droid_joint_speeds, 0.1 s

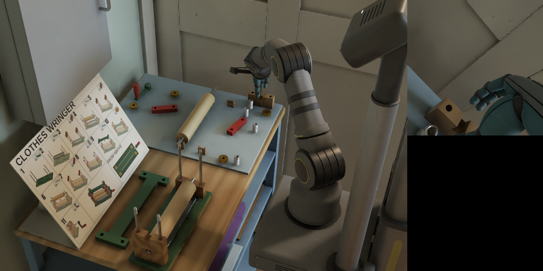R joints 43 36 -10 92 -38 27 69, 352 -454 73, 0 0 -100, 2 -100 0, 46, tips 13 10 105, 18 68 105, 4 69 105. Torso joints 429. Base. Camera -86 1102 1249, 29 -70 -65, -93 -38 -1

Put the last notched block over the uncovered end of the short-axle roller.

[-0.07, 0.12, -0.07, 0.00, -0.05, -0.10, 0.13, 0.52, -0.001, 0.076, 0.000, 0.000, -0.052, 0.000, 0.000, -0.050, 0.000, 0.000, 0.000, 0.000, 0.00]
